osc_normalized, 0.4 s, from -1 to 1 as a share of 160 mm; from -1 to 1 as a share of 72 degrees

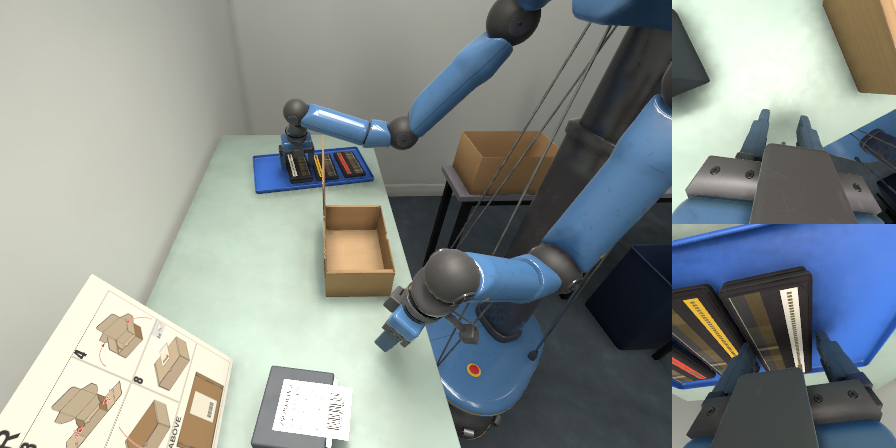R 562 -480 32, -2 -31 -95, 100 -5 -1, 84. L 525 235 63, 19 -22 -96, -81 -59 -2, 39. Base. Camera 732 532 635, -23 -72 -65, -96 28 2

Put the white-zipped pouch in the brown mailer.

[0.000, 0.000, 0.000, -0.004, -0.001, -0.001, -0.52, 0.000, 0.000, 0.000, 0.000, 0.000, 0.000, 0.16, 0.000, 0.000, 0.000]
